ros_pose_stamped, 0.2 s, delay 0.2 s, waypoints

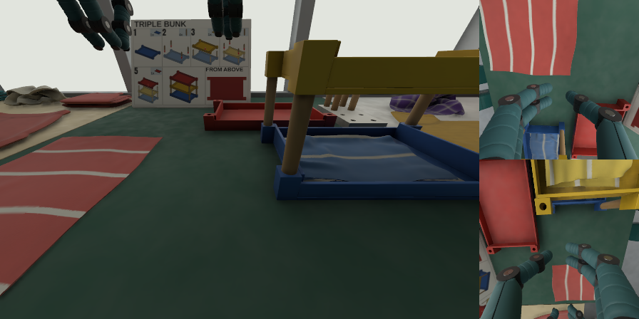R 472 15 188, 0 0 -100, -100 0 0, 20, tips 0 -19 145, 12 18 147, -12 18 147. L 471 177 174, 0 0 -100, 100 0 0, 20, tips 0 19 145, 12 -18 147, -12 -18 147. Base. Head 0 32. Camera 187 -2 145, 85 0 -53, 0 -100 0
right_pose: {position: {x: 0.4718, y: 0.0146, z: 0.1884}, orientation: {x: -0.708, y: 0.707, z: 0.001, w: 0.002}}
right_gripper: {position: 0.0197}
right_thumb: {thumb_x: 0.0000, thumb_y: -0.0188, thumb_z: 0.1454}
right_index: {index_x: 0.0115, index_y: 0.0180, index_z: 0.1468}
right_middle: {middle_x: -0.0115, middle_y: 0.0178, middle_z: 0.1465}
left_pose: {position: {x: 0.4705, y: 0.1775, z: 0.1741}, orientation: {x: -0.707, y: -0.707, z: 0.000, w: 0.001}}
left_gripper: {position: 0.0201}
left_thumb: {thumb_x: 0.0000, thumb_y: 0.0188, thumb_z: 0.1452}
left_index: {index_x: 0.0115, index_y: -0.0185, index_z: 0.1467}
left_middle: {middle_x: -0.0115, middle_y: -0.0183, middle_z: 0.1466}
base: {forward: 0.0000, left: 0.0000, turn_left: 0.000}
head: {pan: 0.001, tilt: 0.558}

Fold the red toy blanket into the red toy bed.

right_pose: {position: {x: 0.4721, y: 0.0166, z: 0.1882}, orientation: {x: -0.708, y: 0.707, z: 0.001, w: 0.004}}
right_gripper: {position: 0.0195}
right_thumb: {thumb_x: 0.0000, thumb_y: -0.0189, thumb_z: 0.1453}
right_index: {index_x: 0.0115, index_y: 0.0181, index_z: 0.1468}
right_middle: {middle_x: -0.0115, middle_y: 0.0181, middle_z: 0.1469}
left_pose: {position: {x: 0.4705, y: 0.1794, z: 0.1742}, orientation: {x: -0.707, y: -0.707, z: 0.000, w: 0.000}}
left_gripper: {position: 0.0207}
left_thumb: {thumb_x: 0.0000, thumb_y: 0.0189, thumb_z: 0.1452}
left_index: {index_x: 0.0115, index_y: -0.0183, index_z: 0.1468}
left_middle: {middle_x: -0.0115, middle_y: -0.0189, middle_z: 0.1465}
base: {forward: 0.0000, left: 0.0182, turn_left: -0.002}
